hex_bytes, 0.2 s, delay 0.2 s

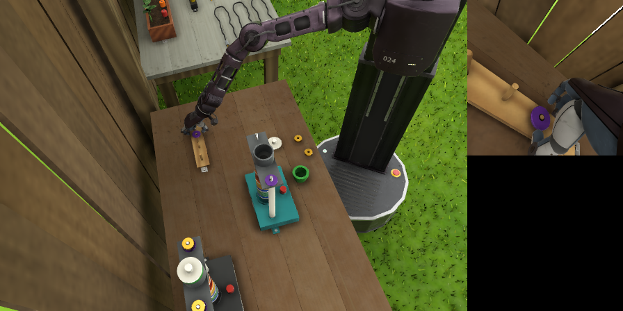R -265 1074 819, 0 100 0, -99 0 -13, 30, tips 13 10 91, 13 68 91, 5 37 62, -8 34 55, -18 33 50. Base. Camera 1099, -9 83 55, 99 10 0

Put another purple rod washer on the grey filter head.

7FD7F680D800800800A30800800800800800800800800800800800800800800800800800800
